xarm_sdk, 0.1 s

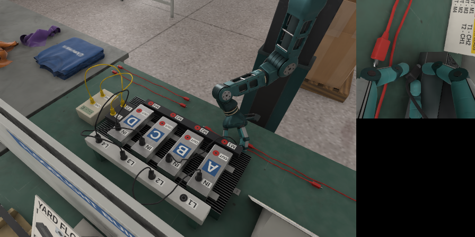R 341 25 25, 55 58 -60, 81 -18 56, 26, tips 0 -21 152, 19 11 152, -19 11 152. Base. Camera 911 99 769, -56 -37 -74, -57 82 3
arm.set_servo_cartesian([340.6, 25.4, 24.8, 137.1, -34.9, 105.2])
arm.set_gripper_position(151)
arm.move_thumb(0.0, -21.5, 152.2)
arm.move_index(18.5, 10.7, 152.0)
arm.move_middle(-18.5, 10.7, 152.1)
base.move(0.0, 0.0, 0.0)

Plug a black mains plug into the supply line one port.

arm.set_servo_cartesian([340.5, 25.3, 24.9, 137.2, -35.0, 104.8])
arm.set_gripper_position(138)
arm.move_thumb(0.0, -19.5, 152.2)
arm.move_index(16.5, 9.7, 152.0)
arm.move_middle(-16.5, 9.7, 152.1)
